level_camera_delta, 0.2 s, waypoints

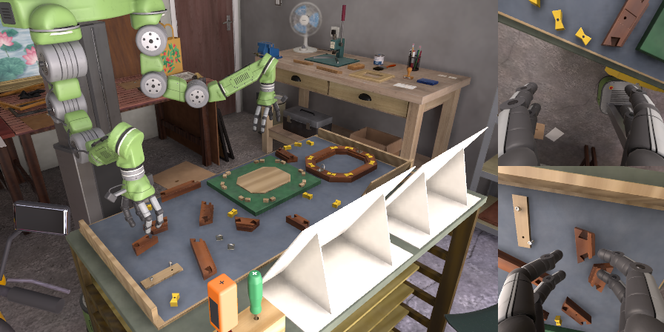R -305 666 940, 7 100 -4, -77 8 63, 52, tips 18 -35 147, 18 33 147, -18 33 147, -18 -33 147. L 66 646 1632, 0 100 0, -50 0 -87, 126, tips 18 74 147, 18 -74 147, -18 -74 147, -18 74 147. Base. Camera 1633, -1 46 89, 100 2 0

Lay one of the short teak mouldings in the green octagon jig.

R489522491499495500501t500500500i500501500m500501500r500499500 L500500500500500500500 B500500500
